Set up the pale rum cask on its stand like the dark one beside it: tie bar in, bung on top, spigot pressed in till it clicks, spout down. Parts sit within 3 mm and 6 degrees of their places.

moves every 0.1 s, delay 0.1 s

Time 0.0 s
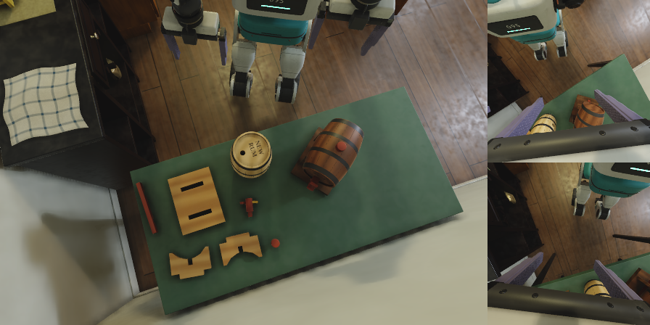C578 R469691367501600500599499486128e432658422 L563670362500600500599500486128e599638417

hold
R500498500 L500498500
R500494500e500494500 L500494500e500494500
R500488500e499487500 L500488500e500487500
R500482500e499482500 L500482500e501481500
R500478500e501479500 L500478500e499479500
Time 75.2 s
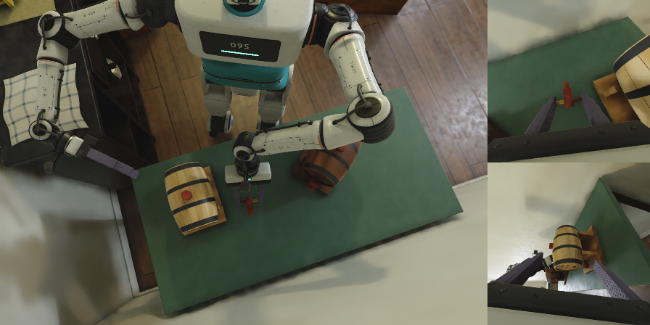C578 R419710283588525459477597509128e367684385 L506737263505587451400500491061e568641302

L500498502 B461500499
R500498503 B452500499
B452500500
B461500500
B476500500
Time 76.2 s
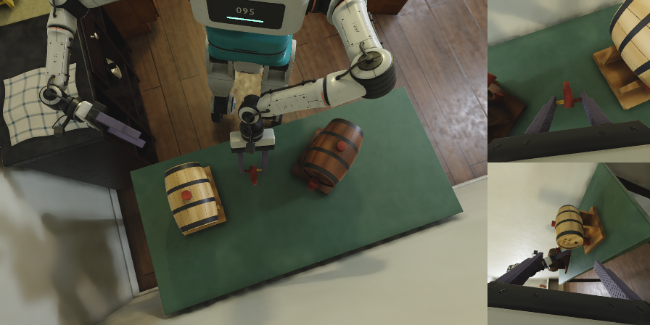C578 R423710309588525459477597509128e370684411 L509737289504587451400500491061e571641327

hold
hold
R504499493498500502500 L496499504498499503500
R508498485496501505500 L491498508495497507500
R515496474494502509500 L484497514492496512500
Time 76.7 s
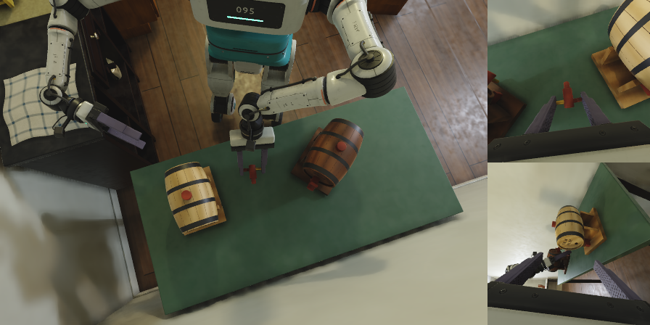C578 R424709307587526458474596507128e370684410 L508736290502586448401497490061e571641327

R520494465491502512500 L478496519490495517500
R523493459490502514500 L474495520489494520500
R523493457490502515500 L472494519489494522500
R523493456490501515500 L469492518490495523500
R523493457490501515500 L468491516491496523500
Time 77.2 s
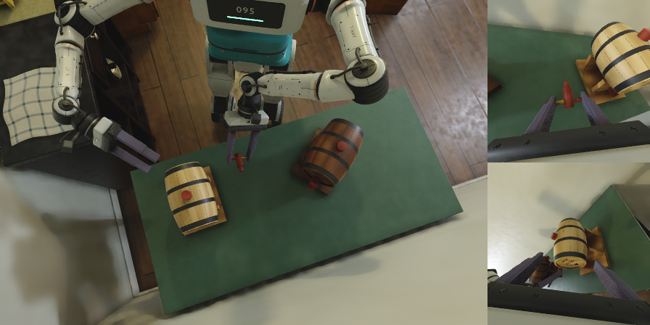C578 R435706287578539451452587492128e374688397 L495734300481571432409461484061e570646326

R523494457491501516500 L467491513492497523500
R523494457491501516500 L465491510492497524500
R523493457491500516500 L464491506493498524500e484529497
R523493457492500516500 L464492503494499524500e484528499
R522493457492499517500 L464493500494500524500
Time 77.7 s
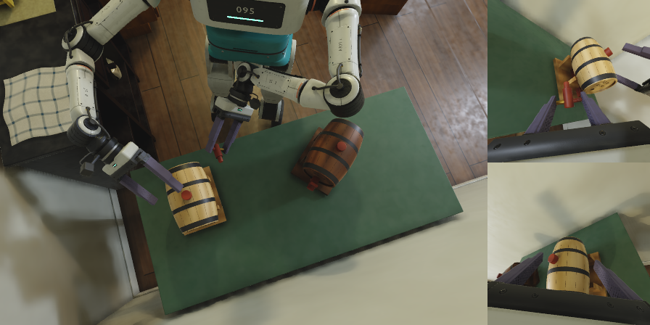C578 R448702264565551444429567478128e384686375 L476729305458547422436424488061e562661323

R522494458493499517500 L464494496494501525500
R522496461494499516500 L465496493495503525500
R520500466494499514500 L466498491496504524500e490529505
R516509479496500510500 L467499489497504524500e490528506
R512517492498500506500 L469500489497505522500e491528507
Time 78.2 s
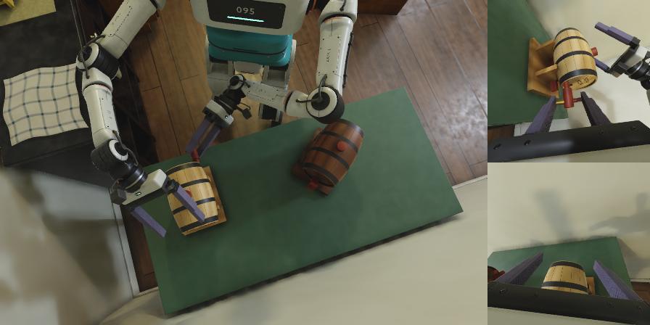C578 R459700245552560440415544470128e401677355 L459727303443519420473404496061e555678325

R507518500 L478502492498505516500e494521506
R504513503 L486501494499504510500
R502507502 L493500497500502505500
hold
hold
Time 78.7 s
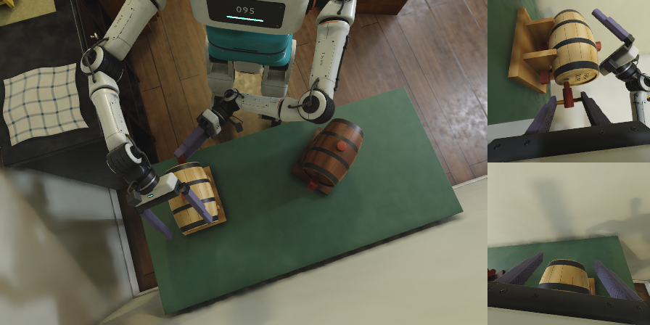C578 R463707243549562439413538469128e403679354 L448727299435500424500400500061e552687327

hold
hold
hold
L500500499
R500500499 L500500498
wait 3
R502505502
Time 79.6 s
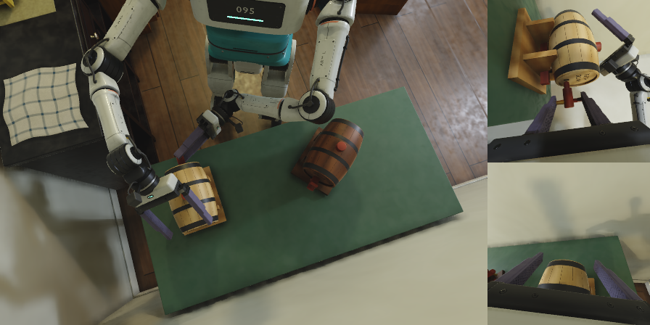C578 R463707243549562439413538469128e403679353 L448727298435501424500400500061e552687327

R504510505
R504515505
R505515504
R505514504
R504511504
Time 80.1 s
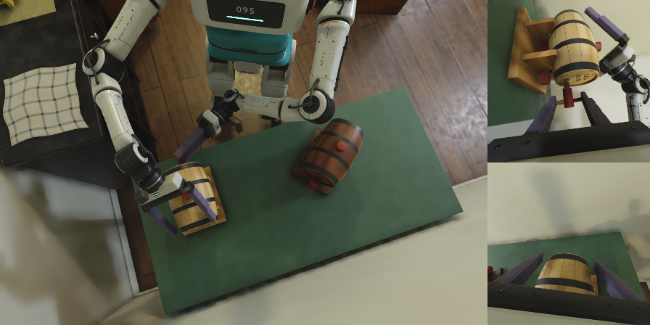C578 R465713245549562439413539469128e403682355 L448727299435501424500400499061e552687327

R502507502
R500504501
hold
hold
R501500500500500500482
hold
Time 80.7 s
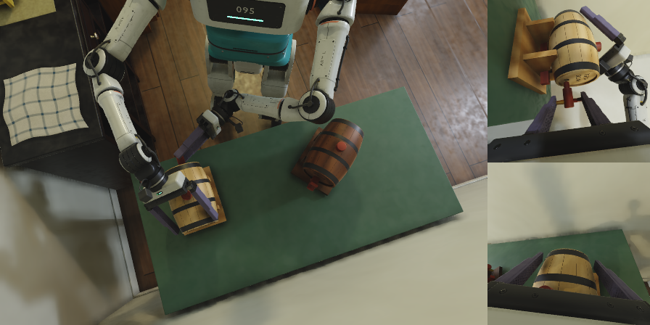C578 R466716246549562439413538469128e402684355 L448727299435501424500400500061e552687327

hold
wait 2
R500504502
R500504502501500500493
R500504502501500500504
hold
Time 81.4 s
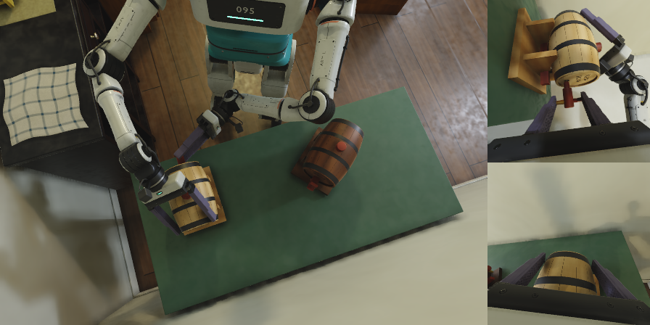C578 R466715246549561438413538469116e402683355 L448727299435501424500400499061e552687327

hold
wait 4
L500499499500499500500
L501499498
L501499498
L502500496
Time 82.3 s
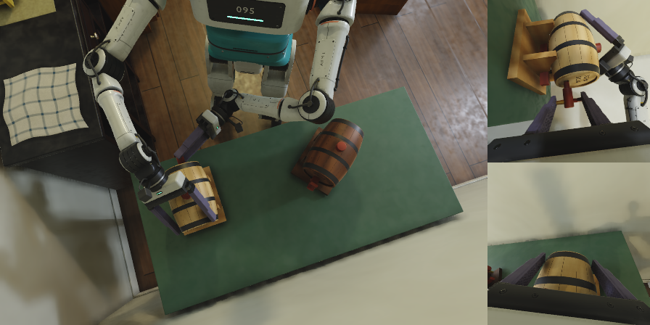C578 R466715246549561437413539469116e402684355 L448726298435501424499400499061e552687327

L502500495
L502500494
L502500494
L502500495
L502500495
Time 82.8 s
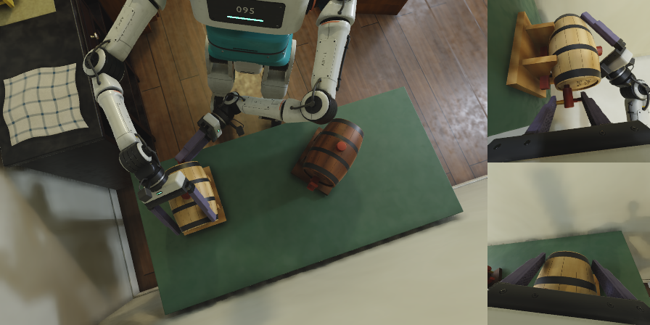C578 R466715246549561437413539469116e402684356 L449726295435501424500400499061e554687327

L502500495
hold
hold
hold
R500504503 L501500498
R500504504 L502500496
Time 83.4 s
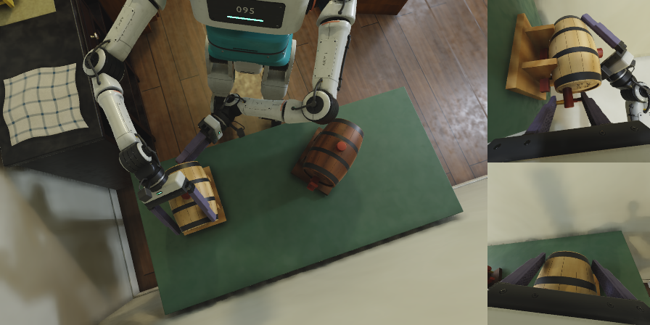C578 R466715246549561437413539469116e402684356 L450726294435501424500400500061e554686327

R499505505 L502500495
R499505506 L503500494
R499505507 L503499492
R498506508 L504499491
R498506508 L504499490
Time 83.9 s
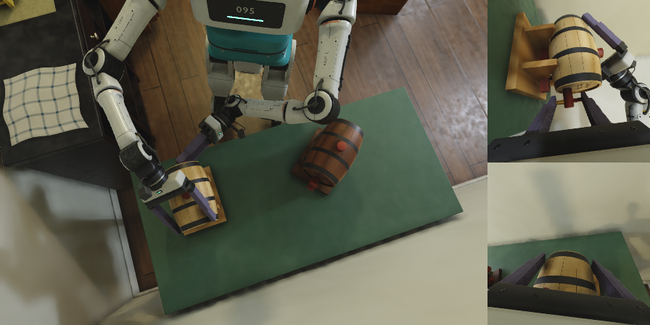C578 R466715246549559436413539469116e401684356 L450726294434501425500400499061e555686326

R497506509 L505499489
hold
L505499488
R498508507
hold
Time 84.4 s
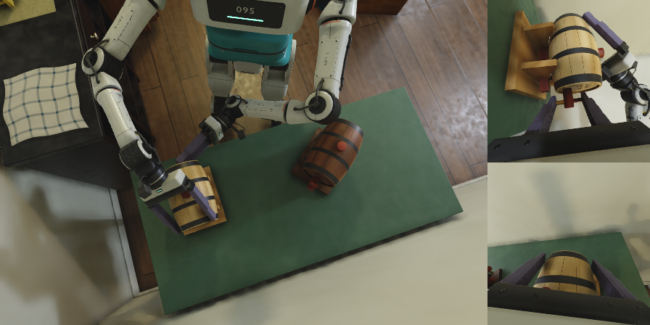C578 R466714246549559436413539469116e400684357 L449726294433501426499400499061e556686326

hold
R498506506503499501500 L504500493
R499505504502499501500 L502500496500498500500e497499500
R500504501501500500500 L501500500500499500500e497499500
R501502499500500500500 L499500503499500500500e497499500
L498500504
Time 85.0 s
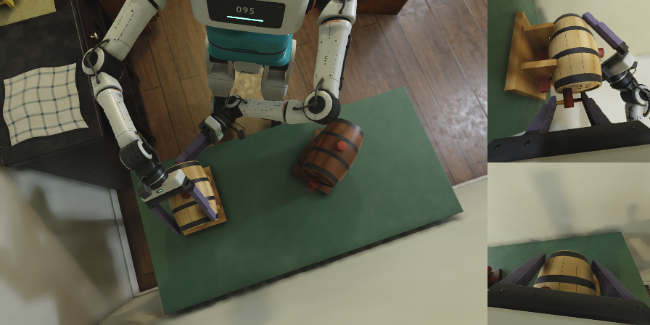C578 R466715246549559436413539469115e401684357 L449726293434501425499400499061e555685326

hold
L498500504499501500500
hold
R501503500
L500501502
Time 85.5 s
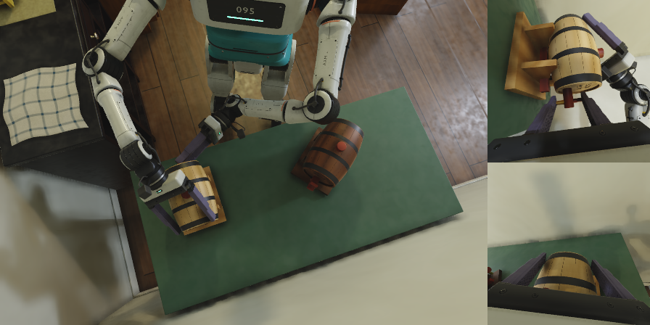C578 R466714246549558435413539469113e401685357 L449726294434501425500400499061e555685326

R501502499500501500500 L501501500
R500502498 L502501498499502500500
R500501498500501500500 L502500498
R500501499500501500500 L502500498
hold
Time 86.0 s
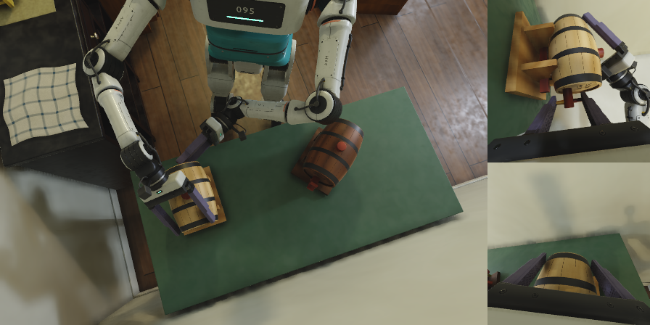C578 R466714245548558434413538470112e401685356 L450726293432501426500400499061e556685326

hold
hold
R501501499500500500500
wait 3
R500501500500500500517 L500500499500500500521
R500501501 L500500500
hold
hold
L500500501
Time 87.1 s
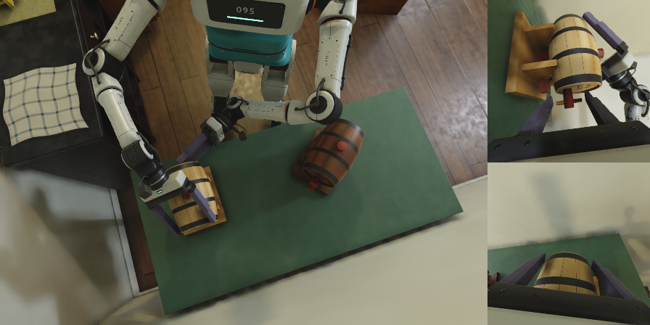C578 R466715245548557434413539470127e401685357 L450726293432501426500400499082e556685326

hold
hold
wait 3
R499496499 L497500504500502500500
R497491498501499500500 L493500510500505500500
R494483497502499501500 L489499518500508500500
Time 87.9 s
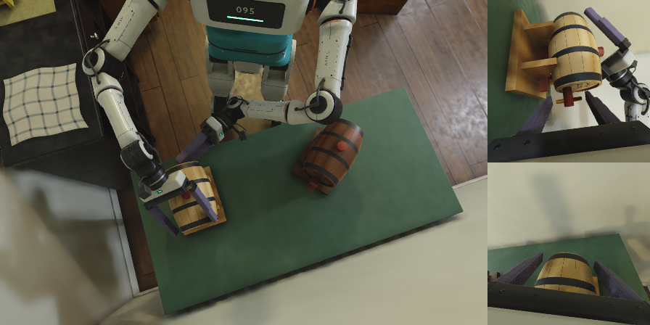C578 R465713245548557434413539470128e401685357 L449726295431501428500400499082e556685326

R492476495503499501500 L486498525500511500500e498495499
R491472495503499501500 L489493532500510500500e498494499
R491470495503499501500 L495487536500506501500e498494499
R493465497502499501500 L501481537500503501500e498494499
R497459498 L503480536e497495499
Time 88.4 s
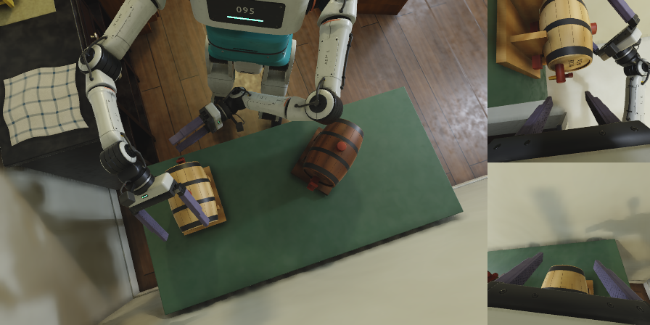C578 R461699242549561438413539470128e403676353 L445722311421500439500400499082e556682325

R499456499 L503484527
R499458500 L502490517
R500468500 L501495508
R500480500
R500491499
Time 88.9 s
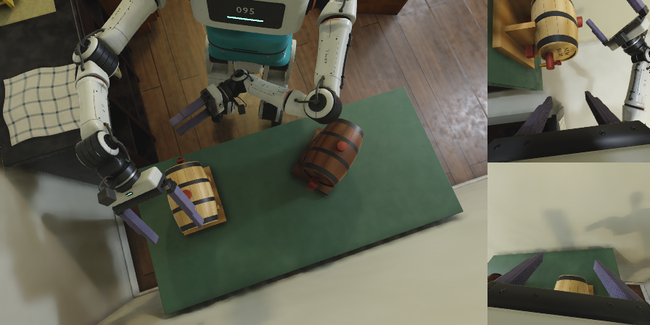C578 R461679242549562438413539470128e406665350 L446716321421500439500400499082e555681325

hold
R500500500
hold
hold
hold
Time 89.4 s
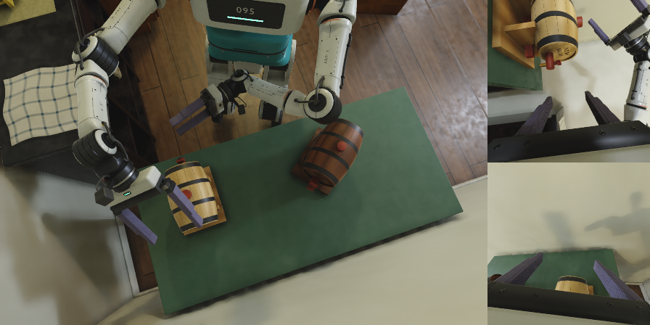C578 R461677242549562438413538470128e407664350 L446716321421500439500400499082e555681325

hold
hold
hold
hold
hold
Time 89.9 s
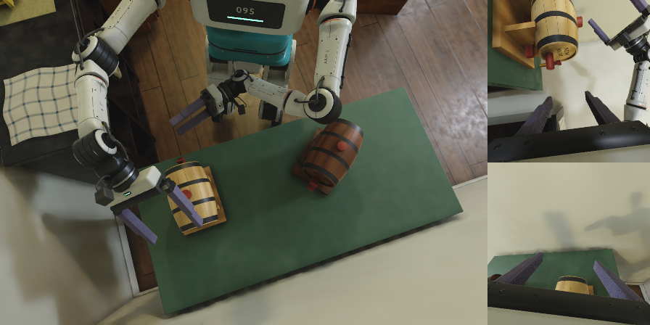C578 R461677242549562438413538470128e407664350 L446716321421500439500400499082e555681325

done
